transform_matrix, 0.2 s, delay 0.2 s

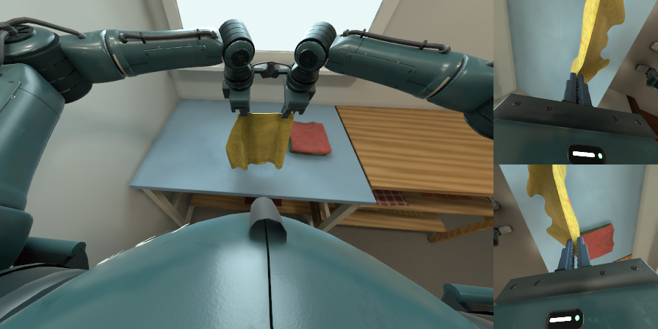R 556 -74 312, 36 8 -93, 93 5 36, 7. L 549 55 314, 36 -2 -93, -93 -4 -36, 2. Base. Head 5 52. Camera 104 7 615, 61 5 -79, 9 -100 0
right matrix: -0.075 0.932 0.355 0.556 0.996 0.049 0.081 -0.074 0.058 0.360 -0.931 0.312; gripper: 0.007
left matrix: 0.031 -0.932 0.361 0.549 -0.999 -0.042 -0.023 0.055 0.037 -0.360 -0.932 0.314; gripper: 0.002
base: 0.000 0.000 0.000
head: 0.088 0.907

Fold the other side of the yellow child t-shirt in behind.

right matrix: -0.066 0.945 0.319 0.504 0.996 0.045 0.075 -0.071 0.056 0.323 -0.945 0.308; gripper: 0.008
left matrix: 0.033 -0.946 0.323 0.496 -0.999 -0.042 -0.021 0.058 0.033 -0.322 -0.946 0.310; gripper: 0.000
